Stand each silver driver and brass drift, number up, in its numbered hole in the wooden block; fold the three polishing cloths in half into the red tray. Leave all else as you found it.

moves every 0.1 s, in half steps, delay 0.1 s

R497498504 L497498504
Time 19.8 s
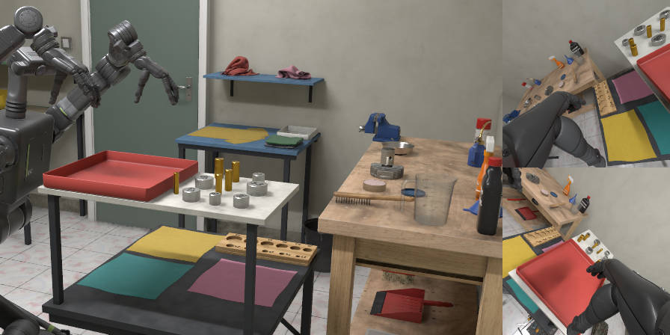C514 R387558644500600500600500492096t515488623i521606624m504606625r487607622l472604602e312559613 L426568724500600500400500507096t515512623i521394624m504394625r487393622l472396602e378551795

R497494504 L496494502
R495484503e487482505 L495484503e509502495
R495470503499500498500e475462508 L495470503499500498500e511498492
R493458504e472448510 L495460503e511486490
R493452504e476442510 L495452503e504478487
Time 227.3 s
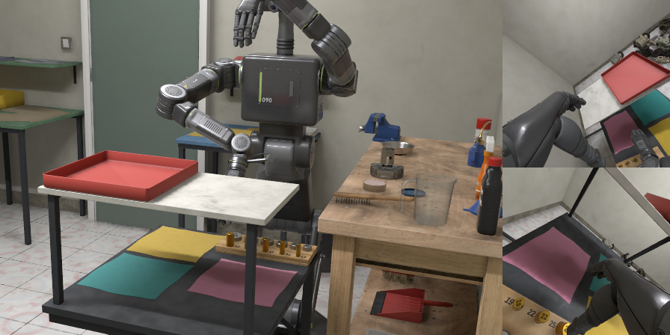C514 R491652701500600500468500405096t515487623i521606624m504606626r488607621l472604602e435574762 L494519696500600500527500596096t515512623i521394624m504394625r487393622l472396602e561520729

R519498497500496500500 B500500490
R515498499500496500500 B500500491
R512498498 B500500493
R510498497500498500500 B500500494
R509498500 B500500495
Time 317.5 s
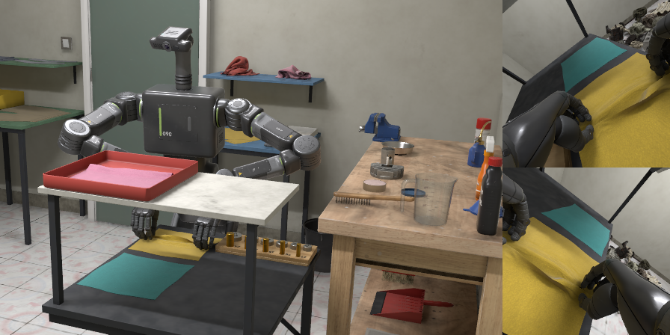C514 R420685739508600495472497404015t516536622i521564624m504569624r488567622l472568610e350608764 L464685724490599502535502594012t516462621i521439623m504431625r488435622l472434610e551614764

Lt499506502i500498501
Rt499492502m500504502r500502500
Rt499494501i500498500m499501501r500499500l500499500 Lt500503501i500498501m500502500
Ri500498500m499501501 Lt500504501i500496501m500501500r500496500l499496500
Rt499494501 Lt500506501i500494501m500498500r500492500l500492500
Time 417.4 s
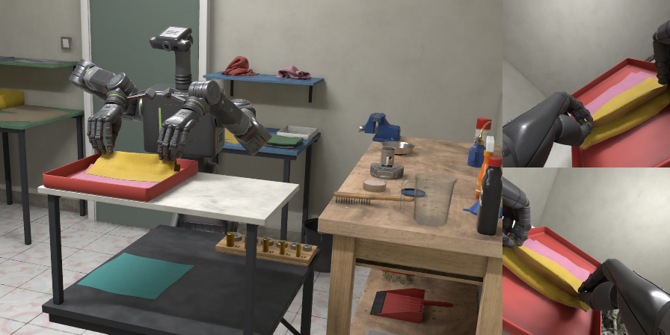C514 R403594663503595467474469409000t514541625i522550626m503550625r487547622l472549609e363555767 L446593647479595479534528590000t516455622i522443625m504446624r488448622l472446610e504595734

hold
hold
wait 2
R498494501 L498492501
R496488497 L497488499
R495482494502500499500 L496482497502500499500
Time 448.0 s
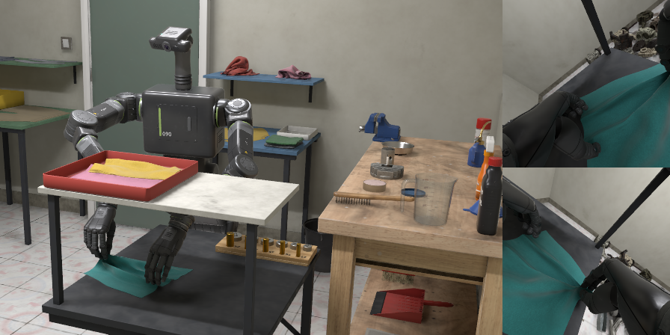C514 R397676674508600495472498404000t517545621i519559626m503558626r487551621l473553609e357598760 L439681652491600501541503591065t515491625i521411626m504411625r488411622l472409609e494628741

Lt500499500i500503500m500504500r500504500l500502500
Lt500496500m500502500
L500498500t501487499i500508500m500503500
Lt500501500i500501500l499498499
Lt500499500i500501500r500503500l499499498
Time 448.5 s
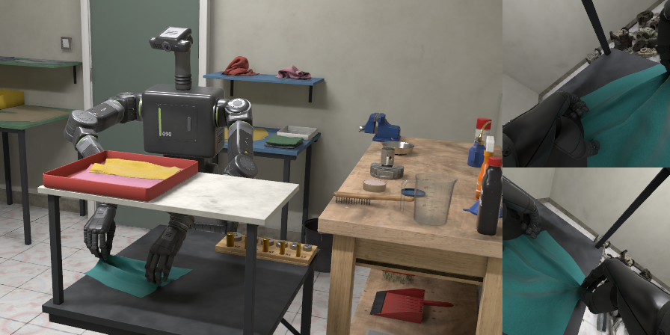C514 R397676674508600495472498404000t517545621i519559626m503558626r487551621l473553609e357598760 L439681652491600501541503591059t515488625i521415626m504415625r488415622l473416611e494628741

Lt499504500i500501500m500503500l499500499
L501496502t500498500i500505500m500505500r500505500l499498499
L500496500m500505500r500504500l500502499
Lt500496500i500501500m500501500
Lt501488498i500504499m500502499
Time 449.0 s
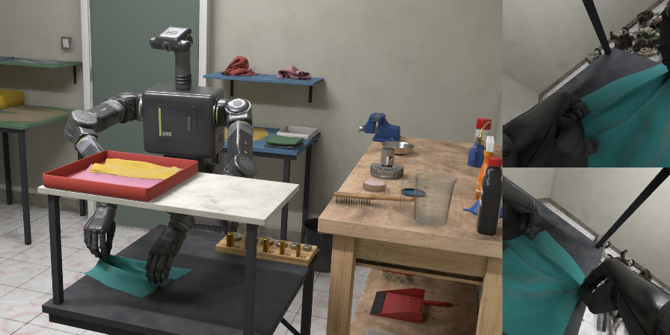C514 R397676674508600495472498404000t517545621i519559626m503558626r487551621l473553609e357598760 L440681652491600501541503591051t515486624i521421626m504420625r488420622l472416610e494628741

Lt500498500i500502500m500501500
Lt500492499i500507499m500504499r500503500l500503500
L501498502t499504501i500502500m500504500
L500498500t500495500i500503500m500501500r500505500l500505500
L500496500t500502501m500501501r500502500l500502500
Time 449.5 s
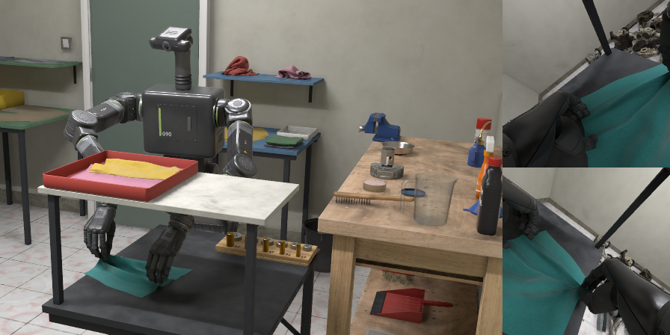C514 R397677674508600495472498404000t517545621i519559626m503558626r487551621l473553609e357598760 L439681652491600501541503591039t515478624i521426625m504423625r488422622l473420609e493628741

Lt500498500r500503500l500503500
Lt501490498i500506499m500504499
L499498503t500501500i500501500m500503500l500501500
L499500503i500499500
L499504503t499507501
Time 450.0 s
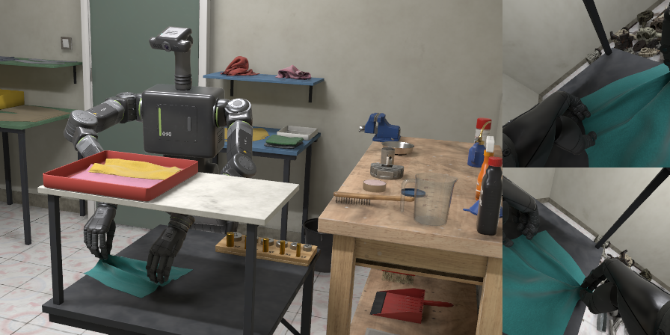C514 R397676674508600495472498404000t517545621i519559626m503558626r487551621l473553609e357598760 L440681651491600501541503591029t516472624i521430625m504426625r488427622l473425609e493627741

L499506503
L499506503
L499506503
L500506504
L500504504
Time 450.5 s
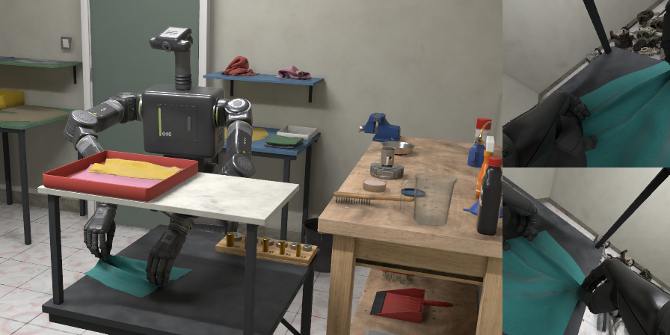C514 R397677674508600495472498404000t517545621i519559626m503558626r487551621l473553609e357598760 L439684651491600501541503591037t515479624i521427625m504427625r488427622l473425609e492628741

L501504502
L499502503
L499500503
hold
hold
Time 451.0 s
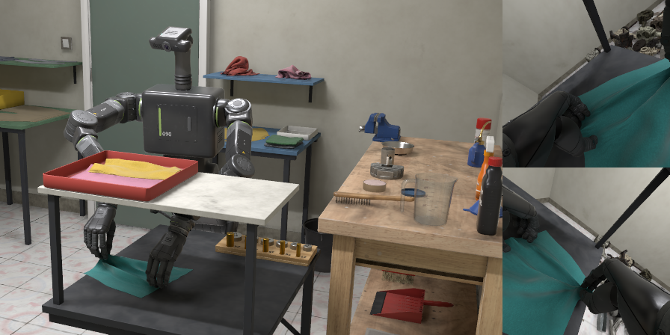C514 R397676674508600495472498404000t517545621i519559626m503558626r487551621l473553609e357598760 L439685651490600501541503591038t515479624i521427625m504427625r488427622l473425609e491628741

Lt500498500i500502500m500502500r500501500l500501500
L500502504t500493499r500505500l500505500
Lt501484497i500507499m500504499
Lt502474493i500511498m500507498r500505500l500505500
Lt503475492i500512497m500507498l500503500
Lt501488497i500507499m500506499r500504500l500504500
Lt498517505i500495502m500500501r499500500l500500501
